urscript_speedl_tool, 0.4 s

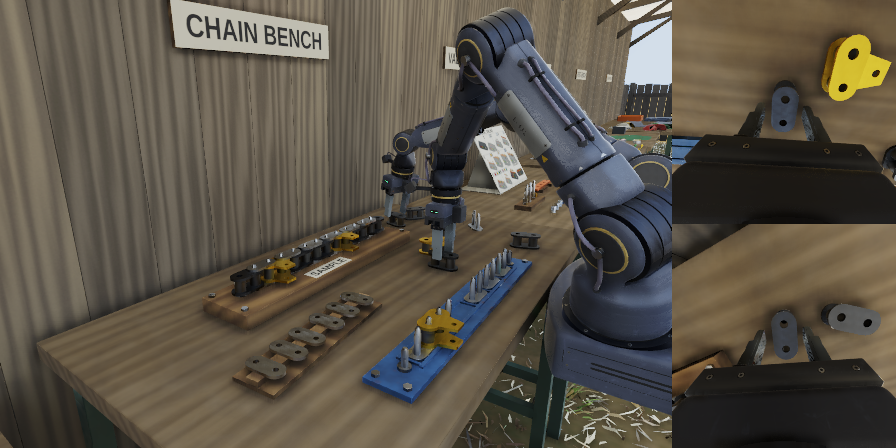R 180 352 1327, -11 98 17, 83 0 55, 53. L 244 355 964, 0 100 0, 62 0 78, 53. Base. Camera 397, -1 28 96, 100 2 0

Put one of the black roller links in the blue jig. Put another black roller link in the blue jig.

speedl(in_tool([-0.013, 0.000, 0.060, 0.00, -0.01, 0.00]), a=5) # right
rq_move(224) # right
speedl(in_tool([0.001, 0.001, 0.060, -0.01, 0.01, 0.00]), a=5) # left
rq_move(225) # left
set_base([0.000, 0.000, 0.000])
